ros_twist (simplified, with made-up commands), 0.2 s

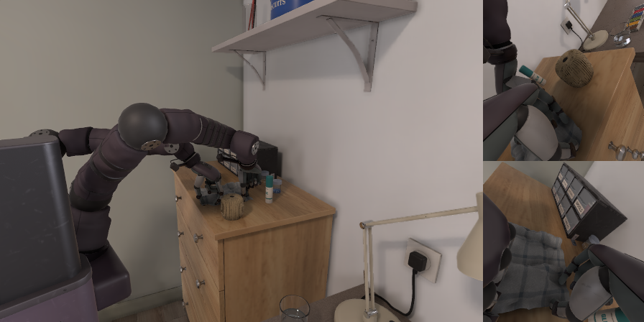R -60 -685 16, 3 2 -100, 62 -79 0, 14, tips 15 20 140, 15 64 141, 7 35 78, -9 33 70, -22 32 62. L -15 -554 16, 9 -8 -99, 71 71 0, 18, tips 15 -16 139, 15 -63 141, 7 -35 78, -9 -32 70, -22 -32 63. Camera -785 -61 410, 74 -62 -26, -64 -77 0

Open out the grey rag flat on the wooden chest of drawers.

right_twist: {linear: {x: -0.004, y: -0.004, z: 0.000}, angular: {x: 0.00, y: 0.00, z: 0.00}}
right_gripper: {position: 0.013}
right_thumb: {thumb_x: -0.002, thumb_y: 0.006, thumb_z: 0.001}
right_index: {index_x: -0.001, index_y: -0.005, index_z: 0.001}
right_middle: {middle_x: 0.000, middle_y: 0.000, middle_z: 0.000}
right_ring: {ring_x: 0.000, ring_y: 0.000, ring_z: 0.000}
right_little: {little_x: 0.000, little_y: 0.000, little_z: 0.000}
left_twist: {linear: {x: -0.002, y: 0.004, z: -0.001}, angular: {x: 0.00, y: 0.00, z: 0.00}}
left_gripper: {position: 0.014}
left_thumb: {thumb_x: 0.000, thumb_y: -0.014, thumb_z: 0.000}
left_index: {index_x: 0.000, index_y: 0.000, index_z: 0.000}
left_middle: {middle_x: 0.000, middle_y: 0.000, middle_z: 0.000}
left_ring: {ring_x: 0.000, ring_y: 0.000, ring_z: 0.000}
left_little: {little_x: 0.000, little_y: 0.000, little_z: 0.000}
